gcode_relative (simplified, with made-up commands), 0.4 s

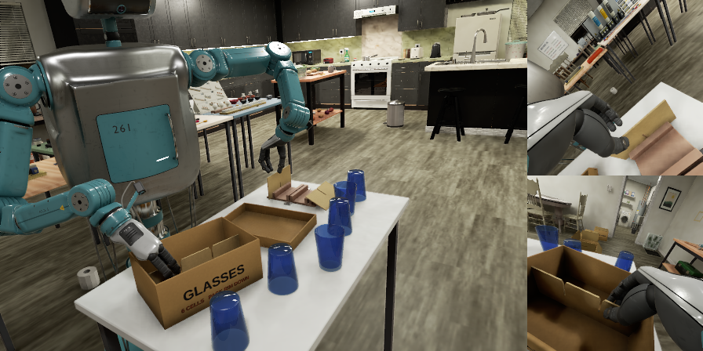R 462 -87 72, 0 44 -90, 100 0 0, 6, tips 15 36 125, 21 58 125, 4 57 125. L 184 424 102, -1 0 -100, 95 32 -1, 22, tips 16 -28 124, 21 -64 125, 4 -65 125. Base. Camera 1121 -294 498, -77 55 -33, 60 79 -8

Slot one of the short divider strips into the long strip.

T1 G91 G1 X0.0 Y0.0 Z0.0 A0.0 B0.0 C0.0 S6.3
T2 G91 G1 X0.1 Y0.3 Z-21.7 A0.2 B0.1 C-0.2 S9.6
T2 M100 (thumb) -0.5 -4.8 0.0
T2 M100 (index) 0.0 5.8 0.5
T2 M100 (middle) 0.0 7.0 0.1
